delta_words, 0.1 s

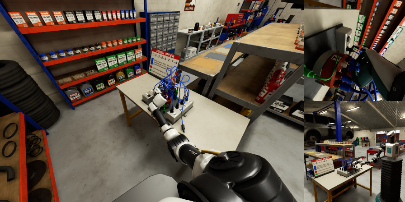R 84 566 705, 59 46 67, -76 3 65, 3, tips 16 33 106, 18 58 108, 7 45 63, -10 43 56, -22 42 51. Base. Head -30 42. Camera 725, 0 67 74, 100 0 0

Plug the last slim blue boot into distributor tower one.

R right 1 down 18 near 5 tipnear 1 ccw 5 tipleft 1 close 3t504522487i506476479m500500500r500500500l500500500 B500500500
